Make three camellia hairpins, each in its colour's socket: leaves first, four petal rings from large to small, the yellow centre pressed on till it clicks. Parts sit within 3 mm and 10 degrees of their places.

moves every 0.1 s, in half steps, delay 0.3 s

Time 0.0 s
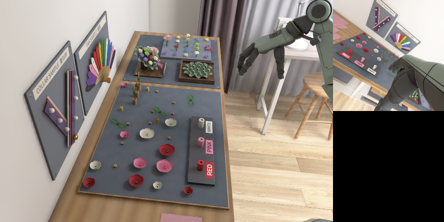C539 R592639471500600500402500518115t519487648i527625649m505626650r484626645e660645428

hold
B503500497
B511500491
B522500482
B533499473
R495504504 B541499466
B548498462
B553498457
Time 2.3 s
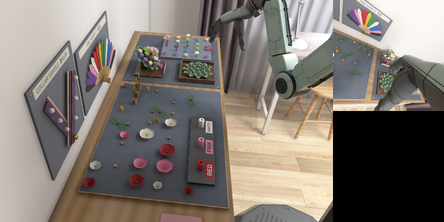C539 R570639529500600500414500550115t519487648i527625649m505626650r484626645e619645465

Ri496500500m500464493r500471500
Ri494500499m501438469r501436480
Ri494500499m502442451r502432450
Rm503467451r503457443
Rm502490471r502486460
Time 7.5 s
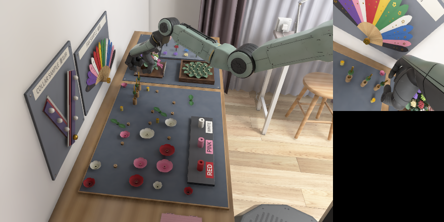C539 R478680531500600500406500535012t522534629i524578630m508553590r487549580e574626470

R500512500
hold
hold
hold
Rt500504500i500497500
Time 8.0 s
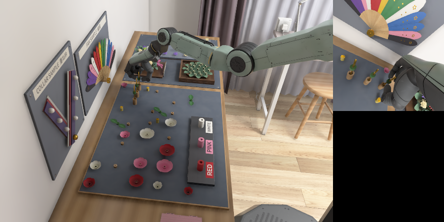C539 R477689530500600500406500535012t522534629i524578630m508553590r487549580e574626470

Rt500505500i500496501
Ri500496501
Ri501495500
Rt500501500i501494500
Rt500501500i501494500
Rt500502500i500495500
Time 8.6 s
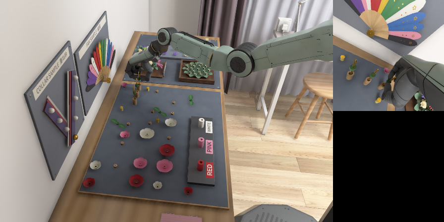C539 R477689530500600500406500535005t522539629i524574631m508553590r487549580e574626470

Rt500500499i500499499r500500499
Rt500503497i500498497m500500497r500500497
Rt501505497i501496497m500500496r500500496
hold
Rt501505498i501495498m500500496r500500497
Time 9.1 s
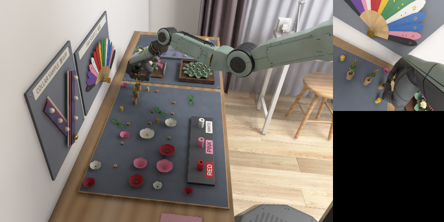C539 R477689530500600500406500535003t522539629i524569631m508553589r487549579e574626470

Rm500500496r500500497
Rr500500497
Rt500505499m500500496r500501497
R500488500r500501497
R500466500m500500496r500501497
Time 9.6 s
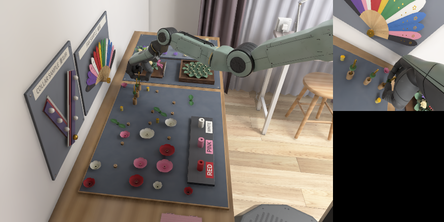C539 R477689530500600500406500535001t523540628i525569630m508553583r487549574e574626470

R505450491
R515446471500498500500t501505498i501494498m500501497r500501497
R521450456
R527464444499498498500
R533480431497496500500
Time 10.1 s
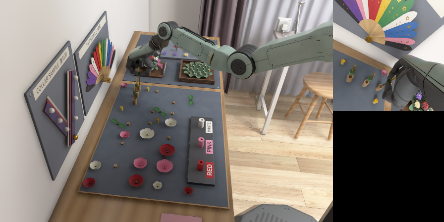C539 R478681529500600501406500534001t522540628i525569630m508553578r487550570e575627469

R540490421497496500500
R543494411499496498500
R546498406499496498500
R547502403499496498500
R547502403498496497500
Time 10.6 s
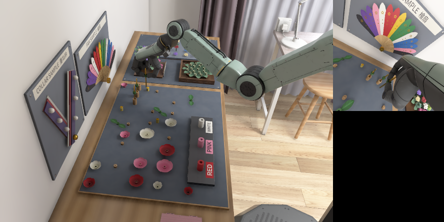C539 R487674511499600501405499532002t522540628i525568631m508554576r487551568e583642459

R547502403498494497500
R548502405
R548502405499496498500
R547500403499496498500
R547502403499494498500
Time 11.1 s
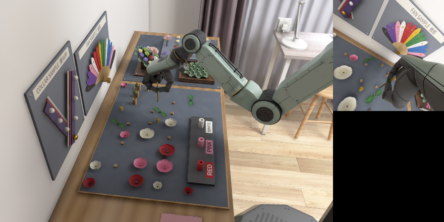C539 R500673484499600501404499528002t522540628i525568631m508554576r487551568e595655443

R547502403
R547502403496496498500
R547500403496494498500
R548502405
R547502403499496498500
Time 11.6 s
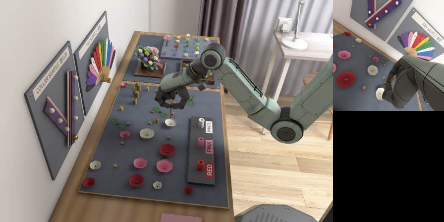C539 R513673458499600501403499525002t522540628i525568631m508554576r487551568e609664429

R548502402499496498500
R546500406499496498500
R544500410499494498500
R540502418
R533502431
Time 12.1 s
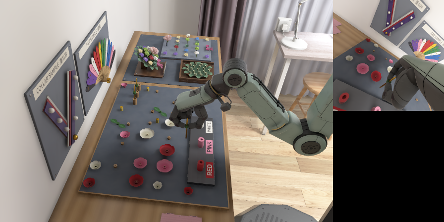C539 R526673432499600501402499521002t522540628i525568631m508554576r487551568e624667420

R524500449499498498500
R516500468
R508500484497498500500
R504502495
hold
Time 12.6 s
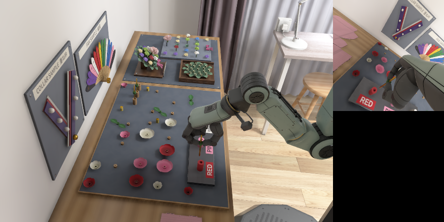C539 R536673413500600501402500519002t522540628i525568631m508554576r487551568e634668417

hold
hold
hold
R505504496500500503500
R509508493501500507500
R508512494
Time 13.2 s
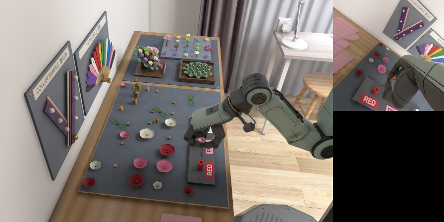C539 R536673412500600500402500518002t522540628i525568631m508554576r487551568e635668417

R505514496
R498514501
R495514504
R498512504
R500510503
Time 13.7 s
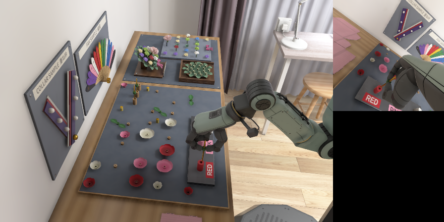C539 R538676410497600500402497518002t522540628i525568631m508554576r487551568e641668417

R500514500
R502520499
R502520499
R502520499
R500522500
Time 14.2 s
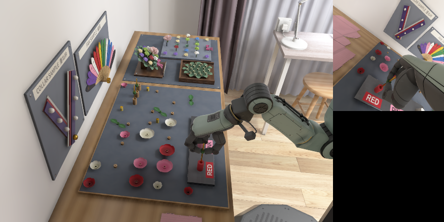C539 R537680411497600500402497518002t522540628i525568631m508554576r487551568e643668418

R500520500
R500512500
hold
hold
hold
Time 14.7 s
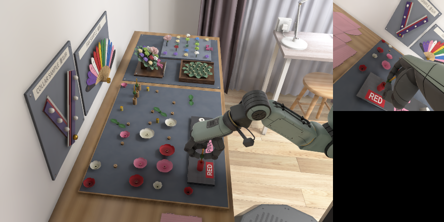C539 R537686411497600500402497518002t522540628i525568631m508554576r487551568e646668418

Rt501502499i500497498
Rt500500499i500499500
Rt500499500i500501500
hold
Rt500499500i500501500
Ri500501500
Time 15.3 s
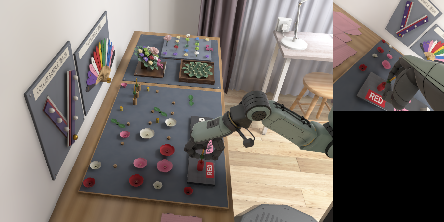C539 R537686411497600500402497518003t522539628i524569631m508554576r487551568e647668418

Rt500495500i500506499m500500501r500500501
Rt500494500i499509499m500499506r500498506
Rt500496500i499507499m500500507r500499506
Rt500499500i499503500m500500507r500499507
R500488500t500501500m500500507r500499506
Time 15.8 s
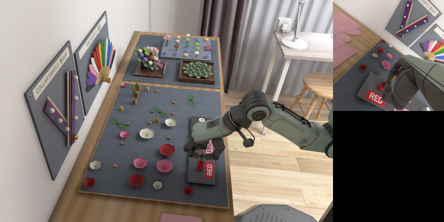C539 R537686411497600500402497518009t522536628i525573631m508554577r487551568e647668418

R500468500m500499506r500499505
R493446508500498500500
R482432526502494499500
R468436547500492497500r500500501
R456456567500492497500
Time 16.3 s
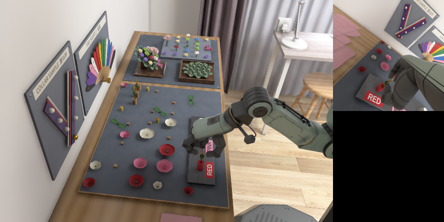C539 R537681411497600500402497518012t522534628i523579630m508553588r487548579e645668418

R447478579500490500500
R444490584500490500500
R444498584502492499500
R444502584502492499500
R445504583500492500500
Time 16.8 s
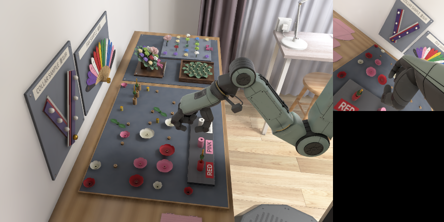C539 R526669428497600500400497509012t522534628i523579630m508552589r487548580e625668419

R445504583501492502500
R445504583501492502500
R445504583501492502500
R444504584501492502500
R442504582503492500500
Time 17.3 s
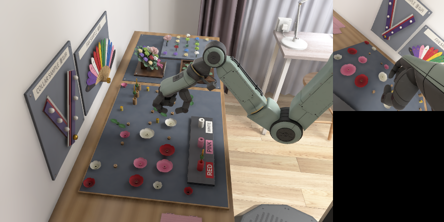C539 R511670451499600499400499501012t522534628i523579630m508552589r487548580e608663429

R444504581502492499500
R445504583500492500500
R444504584501492502500
R444506581501492502500
R446508577501492502500
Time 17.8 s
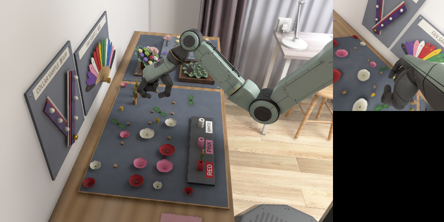C539 R495671474500600499400500492012t522534628i523579630m508552589r487548580e593654443

R449510572501492502500
R456512564501494502500
R462516555503494500500
R469518542
R480518523502498503500
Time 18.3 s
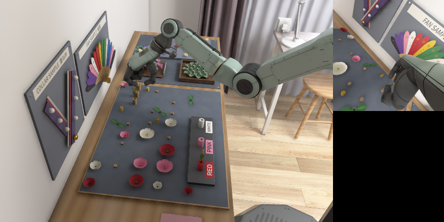C539 R481673496501600499401500484012t522534628i523579630m508552589r487548580e579639458

R492518509501498502500
hold
R497502500501500502500
R499502498
hold
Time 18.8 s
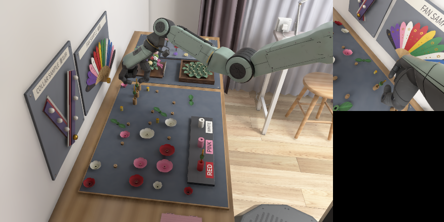C539 R475677505501600499402501480012t522534628i523579630m508552589r487548580e573628465

hold
hold
R495512494500492500500
R490526487500486500500
R493540491500490500500
R498546497
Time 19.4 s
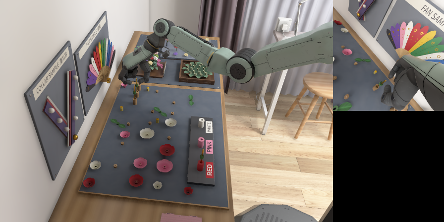C539 R475677505500600500402500480012t522534628i523579630m508552589r487548580e573629465

R502542499
R502528499
R500514500
hold
hold
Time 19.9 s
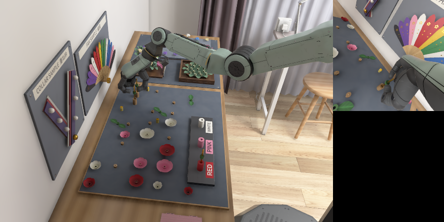C539 R474688503500600500404500474012t522534628i523579630m508552589r487548580e571627466

hold
Rt500501500i500498500
Rt500504500i500495500
hold
Rt500504500i500495500
Ri500495500
Ri501495500
